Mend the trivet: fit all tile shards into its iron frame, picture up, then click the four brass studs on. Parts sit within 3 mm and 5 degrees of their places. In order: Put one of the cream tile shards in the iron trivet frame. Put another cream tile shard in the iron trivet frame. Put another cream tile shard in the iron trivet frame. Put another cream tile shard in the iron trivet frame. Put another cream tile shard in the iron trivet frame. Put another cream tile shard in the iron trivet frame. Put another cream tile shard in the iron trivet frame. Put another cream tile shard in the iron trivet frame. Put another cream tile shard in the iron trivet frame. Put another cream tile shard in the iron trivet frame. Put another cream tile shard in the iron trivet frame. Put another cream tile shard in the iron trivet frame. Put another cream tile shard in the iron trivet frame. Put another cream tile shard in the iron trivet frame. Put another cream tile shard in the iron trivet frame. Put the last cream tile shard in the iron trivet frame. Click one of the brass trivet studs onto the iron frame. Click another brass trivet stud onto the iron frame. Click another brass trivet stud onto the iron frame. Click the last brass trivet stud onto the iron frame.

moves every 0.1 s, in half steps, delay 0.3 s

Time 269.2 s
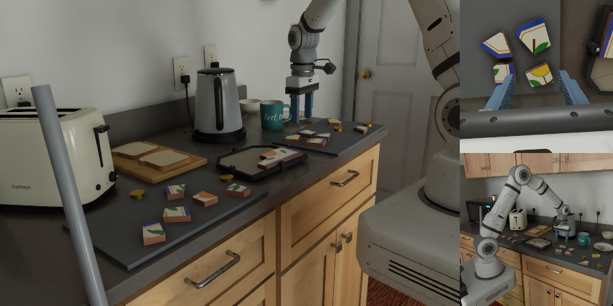C518 R555569532499600499438499421064e584457463

R580512602500478500500
R580520602501478499500
R574528596501480499500
R565532585501482499500
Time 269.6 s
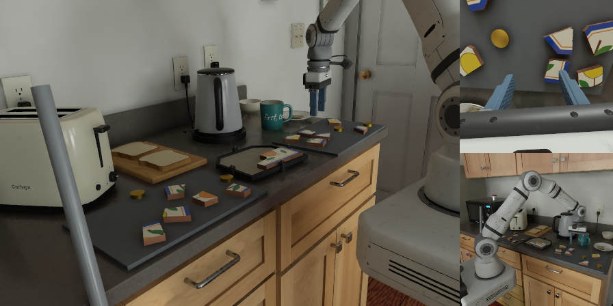C518 R571570553499600499452499412064e590466476

R545526557503488500500
R525516532503492500500
R509506511
hold
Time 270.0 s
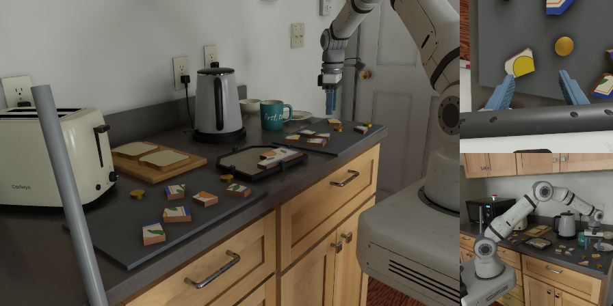C518 R586576572500600499464499407064e595479488

hold
hold
hold
hold
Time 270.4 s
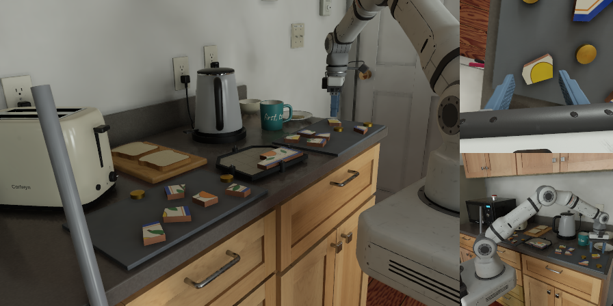C518 R588577574500600500466500406064e596480489

R499510499
R499520499
R499528499
R500528500
